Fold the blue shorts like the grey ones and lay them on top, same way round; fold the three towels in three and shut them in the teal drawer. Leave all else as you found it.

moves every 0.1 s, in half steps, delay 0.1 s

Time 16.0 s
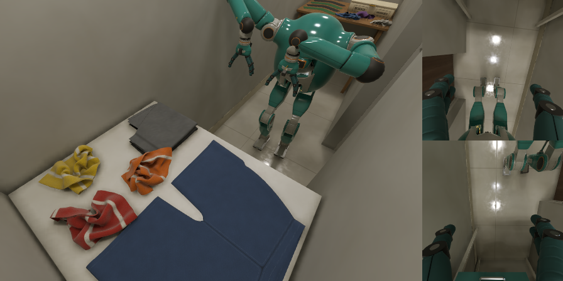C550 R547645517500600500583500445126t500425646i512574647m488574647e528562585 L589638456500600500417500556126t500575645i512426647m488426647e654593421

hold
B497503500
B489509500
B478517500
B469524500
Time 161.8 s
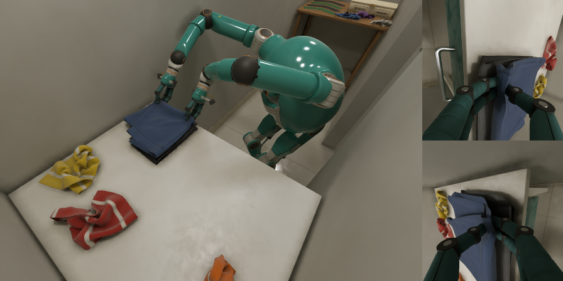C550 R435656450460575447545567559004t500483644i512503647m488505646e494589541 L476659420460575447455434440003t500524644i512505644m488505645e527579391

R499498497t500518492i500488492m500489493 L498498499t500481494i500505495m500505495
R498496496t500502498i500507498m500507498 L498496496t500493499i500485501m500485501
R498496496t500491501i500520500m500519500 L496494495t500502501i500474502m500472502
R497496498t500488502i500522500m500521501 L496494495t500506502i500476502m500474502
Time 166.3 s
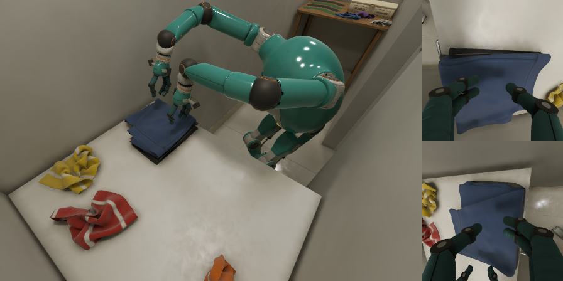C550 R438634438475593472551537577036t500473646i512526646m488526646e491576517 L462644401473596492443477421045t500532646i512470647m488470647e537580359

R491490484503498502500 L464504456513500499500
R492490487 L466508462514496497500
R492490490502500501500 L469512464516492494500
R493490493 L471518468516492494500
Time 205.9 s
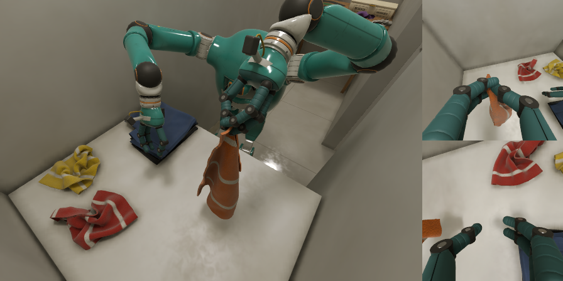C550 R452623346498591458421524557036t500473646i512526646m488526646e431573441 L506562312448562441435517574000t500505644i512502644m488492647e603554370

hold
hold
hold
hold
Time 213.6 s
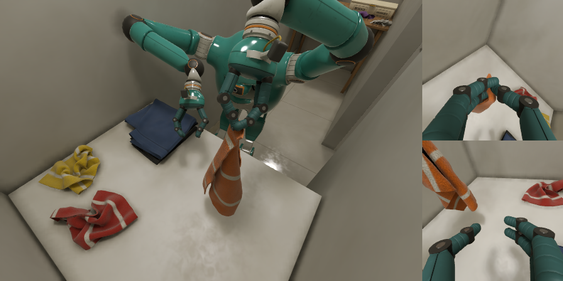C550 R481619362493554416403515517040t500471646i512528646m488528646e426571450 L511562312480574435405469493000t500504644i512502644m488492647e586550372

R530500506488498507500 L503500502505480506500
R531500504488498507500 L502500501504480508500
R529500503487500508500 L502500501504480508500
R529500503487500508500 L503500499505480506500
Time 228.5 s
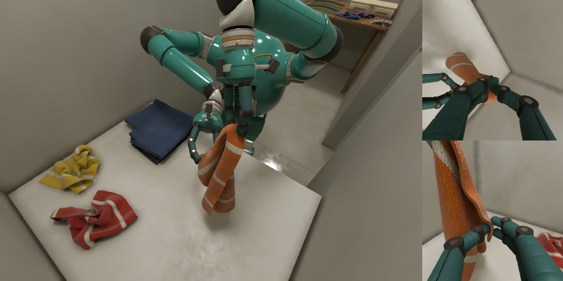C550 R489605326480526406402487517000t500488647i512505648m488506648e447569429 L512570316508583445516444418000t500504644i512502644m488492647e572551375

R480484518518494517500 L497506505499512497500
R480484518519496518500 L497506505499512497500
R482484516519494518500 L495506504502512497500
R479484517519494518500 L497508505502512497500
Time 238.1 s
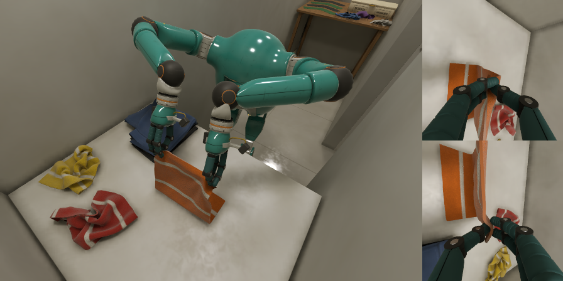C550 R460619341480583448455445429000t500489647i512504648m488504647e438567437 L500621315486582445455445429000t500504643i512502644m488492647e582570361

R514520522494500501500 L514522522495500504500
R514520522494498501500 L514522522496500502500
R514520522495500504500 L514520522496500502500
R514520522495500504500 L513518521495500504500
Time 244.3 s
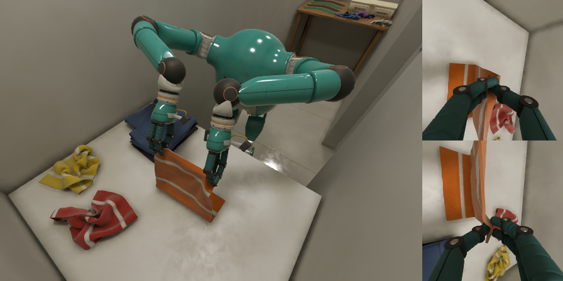C550 R458614339480584450454447429000t500489647i512504648m488505647e440567436 L499616313486583446455446429000t500504643i512502644m488492647e581570361

R482478473504500498500 L484476474
R480484472504500498500 L482482473502500497500
R480492472 L481490470502500497500
R482504473501500498500 L483504472
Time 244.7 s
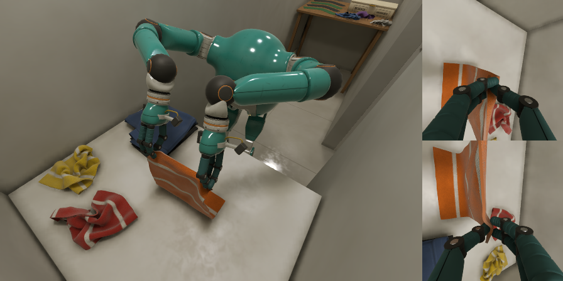C550 R454611333482586452454450427000t500489647i512504648m488505647e444568431 L495613307488585448454449427000t500504643i512502644m488492647e572571363

R486516478 L486516478
R496526492499500502500 L496528492
R504532508 L504532505499500502500
R512530518496500502500e482496516 L511530515498500503500e529498493
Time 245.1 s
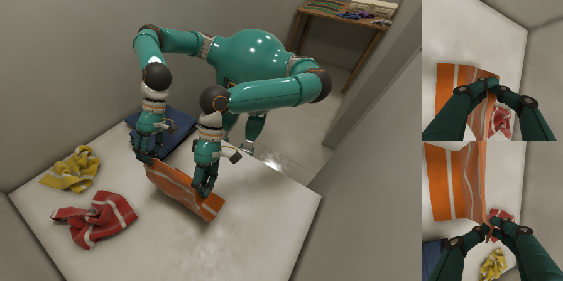C550 R453616331481586453454450427000t500489647i512504648m488505647e444571430 L494618305488585448454449427000t500504643i512502644m488492647e571574362

R516526523493500503500 L516528523495500504500
R516522526493500503500 L518522527492500504500
R516522526495500504500 L516522526495500504500
R516522526495500504500 L516522523496500502500
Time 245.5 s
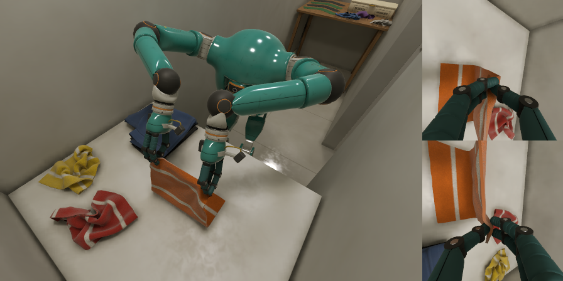C550 R456621336479583448455445430000t500489647i512504648m488505647e440570434 L497623310485582445455445430000t500504643i512502644m488492647e579572360

R517522524496498502500 L516524523496500502500
R514522522496498502500 L514522522495500504500
R514520522496500502500 L514520522495500504500
R514518522496500502500 L514518519496500502500
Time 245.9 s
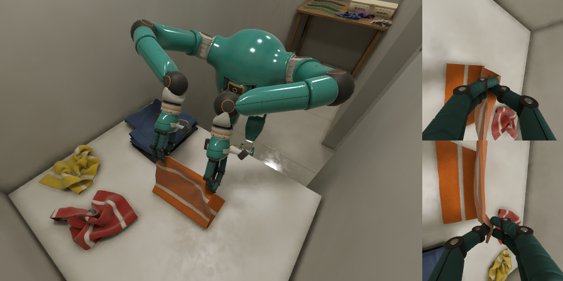C550 R460626341477581445456441432000t500489646i512504648m488505647e437570437 L500628315483579441457441432000t500504643i512502644m488492647e584573359

R513518521 L514518519497500501500
R512518518497500501500 L514518519499500502500
R510516517496500502500 L510516517498500503500
R507508512 L506508509
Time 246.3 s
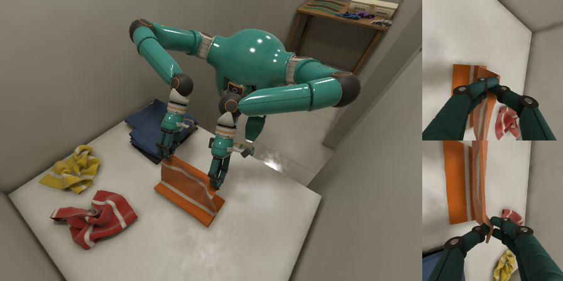C550 R462630345476579443457439433000t500489646i512504648m488505647e435570438 L503632320482578440458439433000t500504643i512502644m488492647e588574359

R502502504 L502502504
hold
L500500500
hold
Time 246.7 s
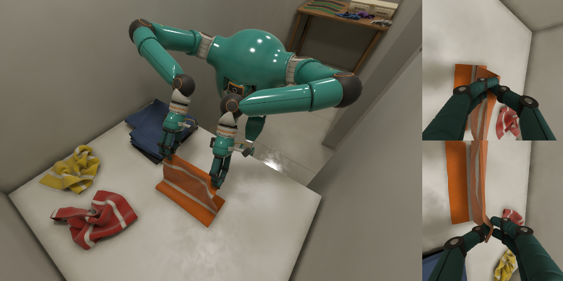C550 R462630346476578443458439434000t500489646i512504648m488505647e435570438 L503632320482578440458438433000t500504643i512502644m488492647e588574359

hold
L498500499
L499500497
L501500498498500499500
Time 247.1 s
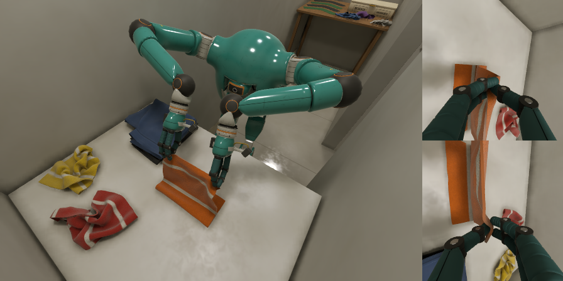C550 R462630346476579443458439433000t500489646i512504648m488505647e435570438 L503632320482578440458438433000t500504643i512502644m488492647e588574359

hold
hold
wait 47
R506508509499500502500 L504508508499500502500
R510516517496500502500e499494504 L510516517498500503500
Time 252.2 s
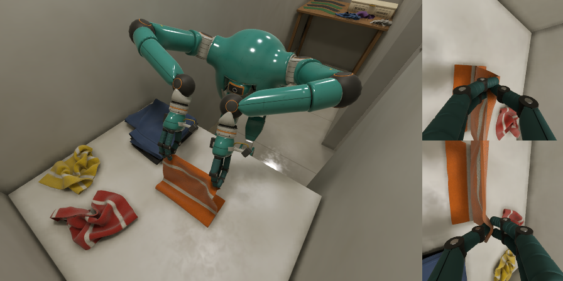C550 R463630346476578443458438434000t500489647i512504648m488504646e435570438 L503632320482577439458438434000t500504643i512502644m488492647e588574359

R513520521496500502500 L515520520496500502500
R516520523496500502500 L514522522496500502500
R516524523496498502500 L516524523496500502500
R516526523495498504500 L516526523495500504500
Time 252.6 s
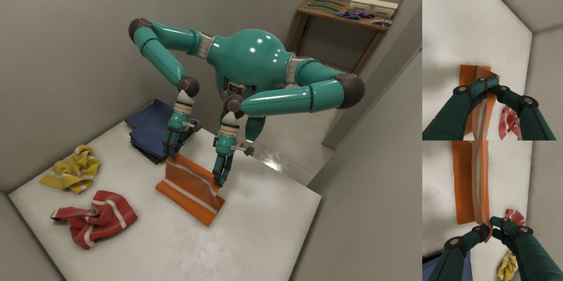C550 R466635351474576440459435436000t500489647i512504648m488504646e435570439 L506637325480575437459435436000t500504643i512502644m488492647e591575358

R516526526495500504500 L516526526495500504500e508504498
R518526527494500501500 L516526526495500504500e508504498
R518528527494500501500 L516526526495500504500e507510497
R517530528495500504500 L518530527495500504500e505514496
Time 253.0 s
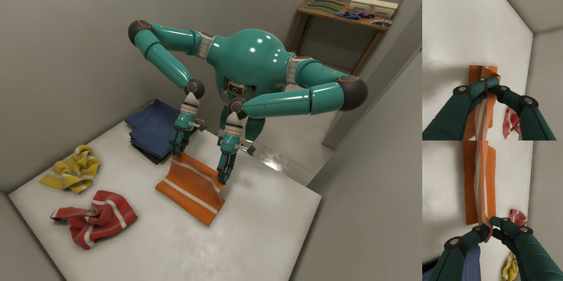C550 R469640356473573437460432438000t500489646i512504648m488504646e434572439 L510642330478572434461431438000t500504643i512502644m488492647e593577357

R518528527495500504500 L518530527495500504500
R518530527495500504500 L518530527496500502500
R520532528495500504500 L518530527494500501500
R518530527496500502500 L516530526493500503500
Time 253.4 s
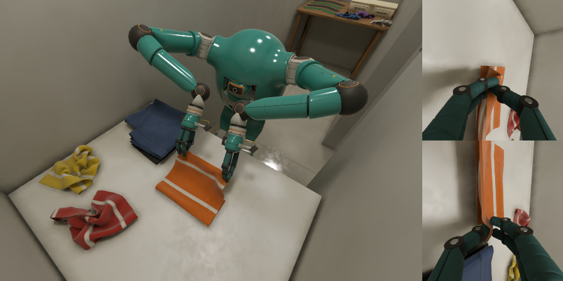C550 R473647362470569434463428441000t500489646i512504648m488504646e434576436 L514649336476569431463428441000t500504643i512502644m488492647e594580356

R516528526496500502500 L516530526495500504500
R516530526495500504500 L516530526496500502500
R517528524495498504500 L516530523496500502500e489516498
R516528523496498502500 L514528522496500502500
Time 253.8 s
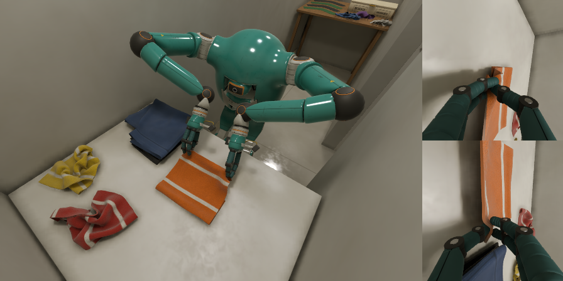C550 R476653368469566431465425444000t500489646i512504648m488504646e435580433 L517655342475565429464425444000t500504643i512502644m488492647e593584355

R514526522497500501500e510512485 L513526521496500502500
R514526522497500501500 L513526521496500502500
R514524519498500503500 L514524519
R510522517 L511520515497500501500
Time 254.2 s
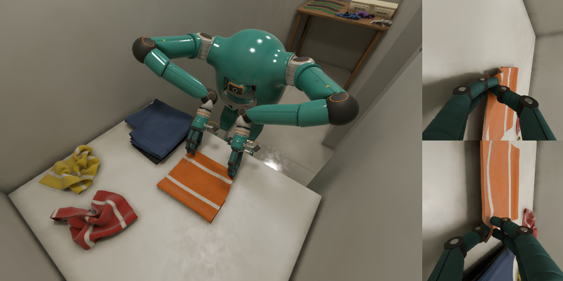C550 R480659373468564430466423446000t500489646i512504648m488504646e438584430 L520661347473563427466423446000t500504643i512502644m488492647e592589354

R506512509497500501500 L506512509
hold
R499500502500500500500 L500500500
hold
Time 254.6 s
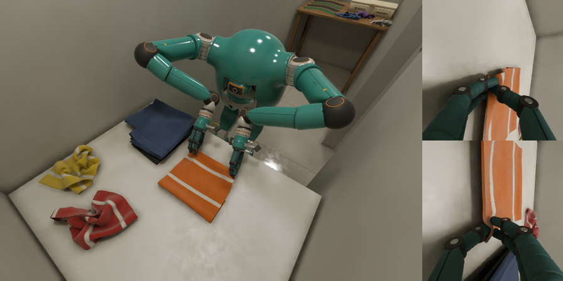C550 R480661374467562429466422447000t500489646i512504648m488504646e438586429 L521663348473562426466422447000t500504643i512502644m488492647e591590354

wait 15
Rt500530482i500476486m500478488 Lt500478486
Rt500522487i500485490m500486492 Lt500486491i500506495m500516491
Rt500505496i500501497m500502498 Lt500502499i500491501m500501497
Rt500493499i500513499m500512500 Lt500514501i500483502m500491499
Rt500491500i500514500m500513501 Lt500516503i500482503m500489500
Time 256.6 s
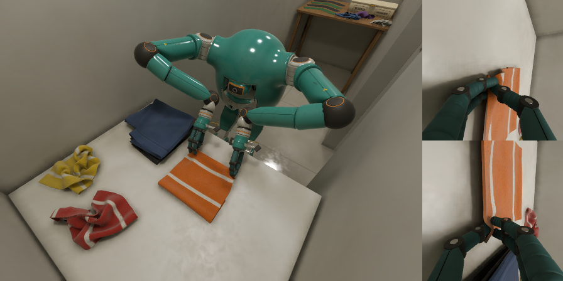C550 R480661374467563429466422447000t500489645i512506647m488506646e438586429 L521663348473562426466422447000t500505643i512498644m488491646e591590354

Rt500490501i500513500m500513501 Lt500516503m500489501
Rt500495500i500506500m500506500 Lt500506501m500495500
Rt500499500i500501500m500502500 Lt500501500m500499500
Rm500499500 Li500499500
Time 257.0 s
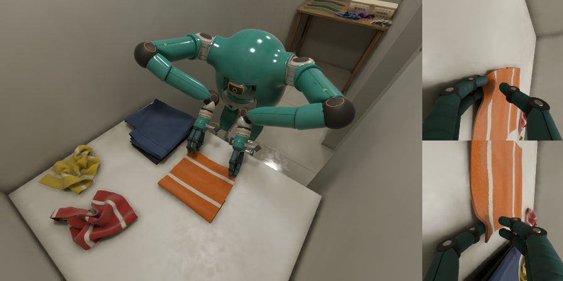C550 R480661374467563429466422447022t500480645i512519646m488519646e438586429 L521663348473562426466422447022t500521646i512483646m488482646e591590354

hold
Lt500499500
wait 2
R508500510 L507500512
R515498520503500499500 L513500521502498501500
R517496524504500498500 L515498525503498499500
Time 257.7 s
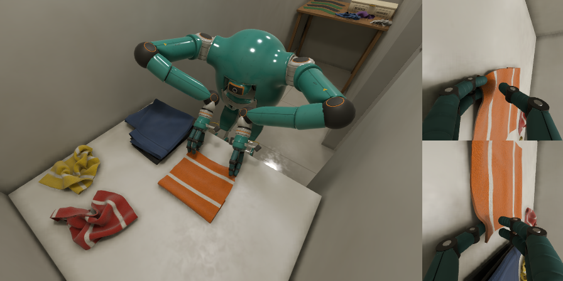C550 R481661376468563429466422447021t500481646i512518647m488518646e439586428 L522663350474562426466422447020t500519645i512483646m488482646e591591354

R514492522504500498500 L514494522504500498500e502488501
R512486518505500496500 L512486518505500496500
R510478514509500494500 L509478516509500494500
R507472512509500494500 L507474512509500494500
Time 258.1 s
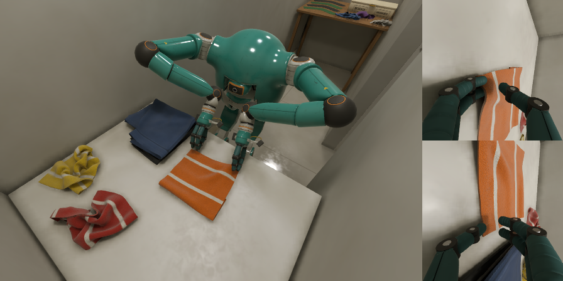C550 R485659380469566432464425444021t500481646i512518647m488518646e439583429 L525661355475565429465425444020t500519645i512482646m488482646e592587355

R504472508508502496500 L504472508508500496500
R503482502 L502482504
R500494500501500498500
hold
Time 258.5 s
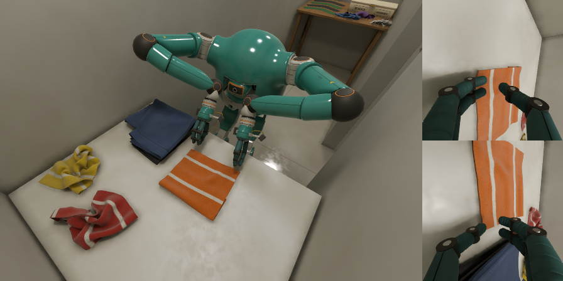C550 R486654382471570435462429441021t500481646i512518647m488518646e438579431 L526656356477569432463429441020t500519645i512482646m488482646e594584355

hold
R496496492501508496500t500496500i500504500m500505500 L498496496499504497500t500504500i500495500m500496500
R493494485501516491500t500489500i500511500m500511500 L496492492499508494500t500508500i500492500m500492500
R490492483502518489500 L495492489499508494500m500493500
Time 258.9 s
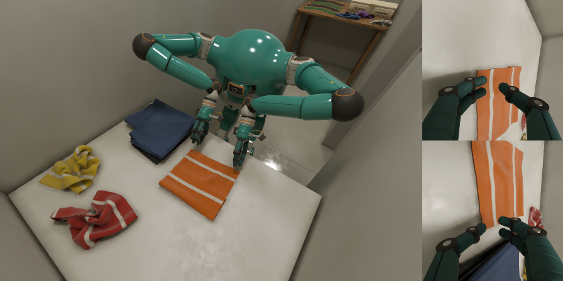C550 R485653380470572437456431443028t500477646i512522647m488522646e438579431 L526655355476569432460429442027t500523646i512479646m488479647e595583356

R489492485502518487500 L495492489499508494500
R487490484502520487500 L492492490499510494500
R487492484502522487500 L492490490499510494500
R487492484502522487500 L492490490499510494500e507486505
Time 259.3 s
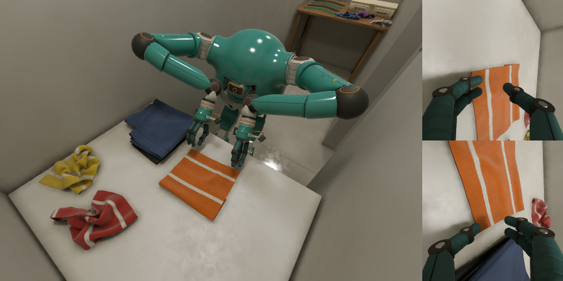C550 R482652378468575442443436448042t500470646i512529647m488529646e436579433 L524654353475570433453431445036t500527645i512474646m488474647e597581356

R484492484502522487500 L491490489497512493500e504486505
R482490483500522486500 L491490489497512493500e507486505
R482490483500524486500e495492507 L492488487497512493500
R484490484501524484500e495494507 L492488487500512493500
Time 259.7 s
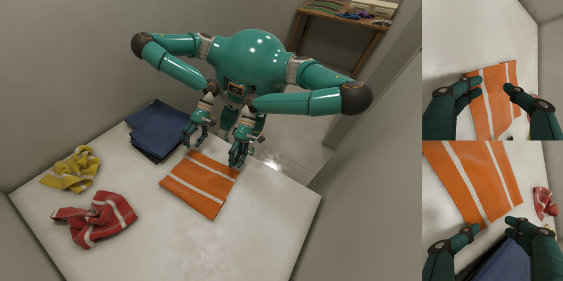C550 R479650374467579449428444459042t500470646i512529647m488529646e435579434 L522652351473570434445432451036t500527645i512474646m488474647e599578357

R484490484501524484500 L489488488499512494500
R480494486503524485500 L488488489497512493500
R479490485503524485500 L489486488498512492500
R480490484501526484500 L487486487498512492500
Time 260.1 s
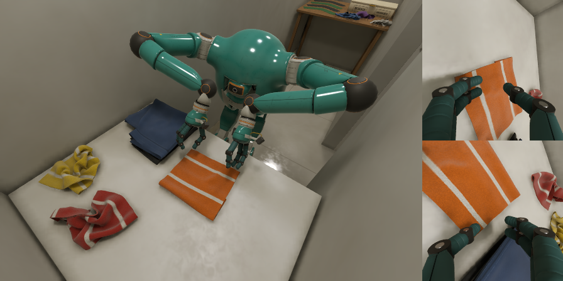C550 R475648371468584456416454473042t500470646i512529647m488529646e434579435 L520649348471571436437435457036t500527645i512474646m488474647e600576358

R479492485501526484500 L487486487497512493500
R479494485501526484500 L487486487497514493500
R476494486501528484500 L487484487498514492500
R476492486501528484500 L487484487498514492500
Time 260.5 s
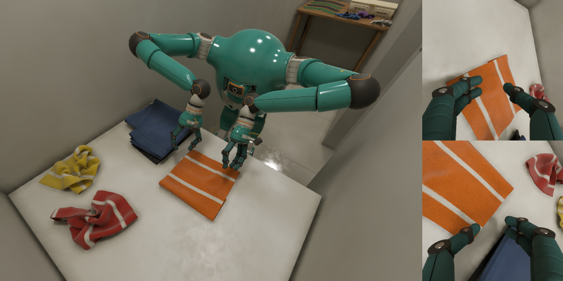C550 R470646368471588464407465490042t500470646i512529647m488529646e432580436 L517646345468572438430438465036t500527645i512474646m488474647e601574359

R476492486502528482500 L486484485497514493500
R476494489502526482500 L486484485497512493500
R476496489501526484500 L486484485498512492500
R474498489501528484500 L486484485498514492500
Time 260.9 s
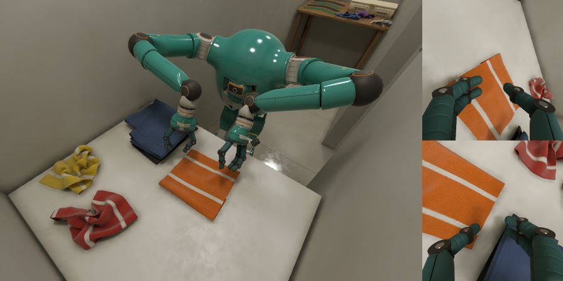C550 R465645365476593471403478510042t500470646i512529647m488529646e431582437 L514642342467573440423442473036t500527645i512474646m488474647e601572360

R474498489502528482500 L486482485498514492500e498484506
R476496489501528481500 L486482485498514492500e495484507
R475498490500528483500 L483482486497514493500e497488505
R474500492502530487500 L486484485496514492500
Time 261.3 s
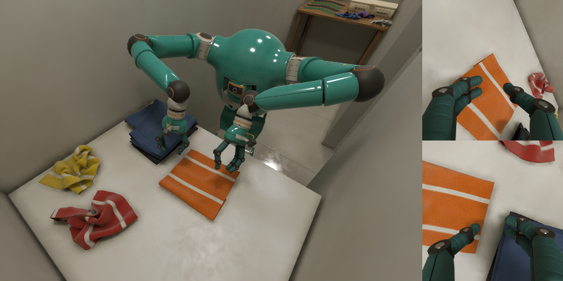C550 R460644363483596477405491531042t500470646i512529647m488529646e430584438 L511639339465574443417447482036t500527645i512474646m488474647e601569361

R475498490502532489500 L486480485493516493500
R474500492501532491500e502500497 L484480484493518493500
R473500494500532493500e502494501 L483482486495518494500
R472500495500532493500e501500498 L480482486495516494500
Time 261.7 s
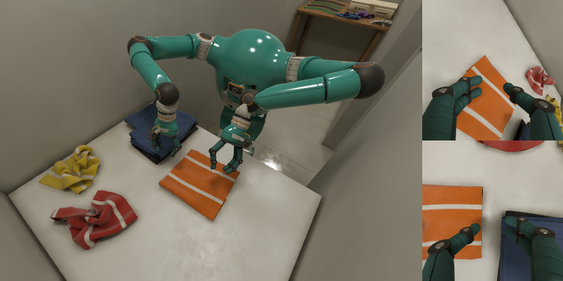C550 R454644361486597482415498553042t500470646i512529647m488529646e430583438 L507634335462574444413452495036t500527645i512474646m488474647e600567362

R471502497502532494500e500504500 L483482486493516493500
R468498497501532496500 L480478486492518494500
R467498499501530496500 L480478486492518494500
R467500499500530493500 L479478488492516494500
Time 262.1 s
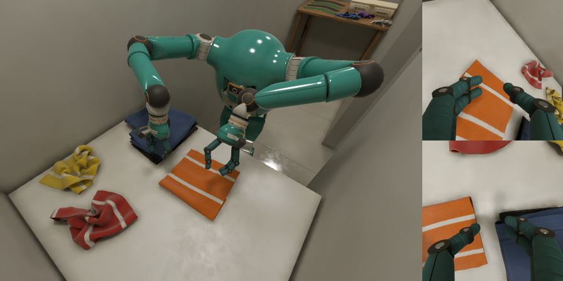C550 R447644360487598486433501574042t500470646i512529647m488529646e430584438 L502630332458573446410457512036t500527645i512474646m488474647e599566362

R466502501500532493500 L479480488492516494500
R464502502502532494500 L477480487492516494500e489486505
R464500502502530494500 L479480488495516494500e488488504
R464500502501530496500 L479478488495516494500e489494502
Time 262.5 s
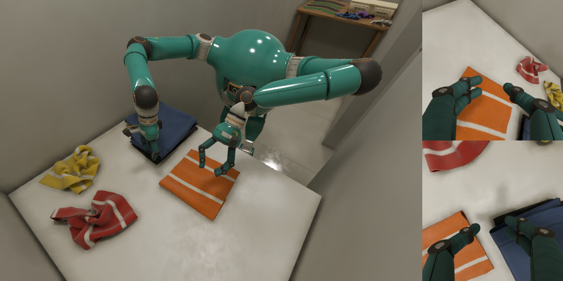C550 R440644361489599490450503587042t500470646i512529647m488529646e429585438 L498626329455572446411462523036t500527645i512474646m488474647e597564363

R464504502501530496500 L479482488493516495500e489496502
R465502505500528493500 L476480489492516494500e489496502
R465500505500528493500 L478478490492516494500e486496503
R465500505501528496500 L478480490495514494500
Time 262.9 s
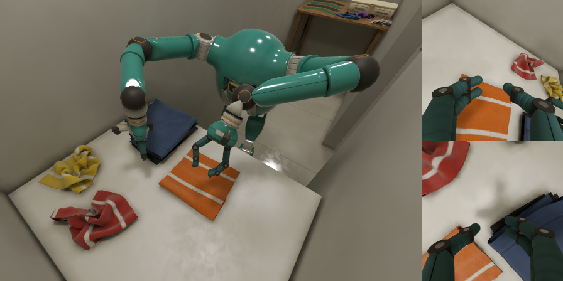C550 R433645362492599492471505596042t500470646i512529647m488529646e428586439 L493621327452571449413467536036t500527645i512474646m488474647e594563363

R465500505501526496500 L479480488495514494500
R464500507501526496500 L478478490493514495500
R466502508501526496500 L478480490493514495500
R467502506501526496500 L480480491493514495500
